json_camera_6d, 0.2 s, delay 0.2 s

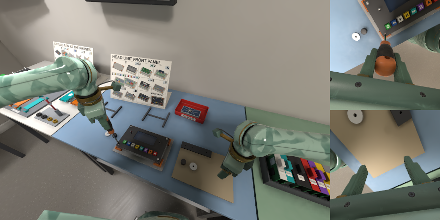R 232 217 453, 1 70 71, 64 -55 53, 73. L -228 50 457, 1 69 72, 44 65 -62, 31. Base. Camera 574, 0 -69 -72
{"right": {"position": [0.232, 0.217, 0.453], "rotation": [-0.766, -0.455, 0.454, 0.642, -0.550, 0.534], "gripper": 0.073}, "left": {"position": [-0.228, 0.050, 0.457], "rotation": [0.899, -0.320, 0.299, 0.438, 0.648, -0.624], "gripper": 0.031}, "base": [0.000, 0.000, 0.000]}

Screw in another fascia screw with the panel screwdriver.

{"right": {"position": [0.232, 0.217, 0.454], "rotation": [-0.766, -0.454, 0.454, 0.642, -0.549, 0.534], "gripper": 0.073}, "left": {"position": [-0.228, 0.047, 0.455], "rotation": [0.871, -0.357, 0.338, 0.491, 0.624, -0.608], "gripper": 0.000}, "base": [0.000, 0.000, -0.001]}
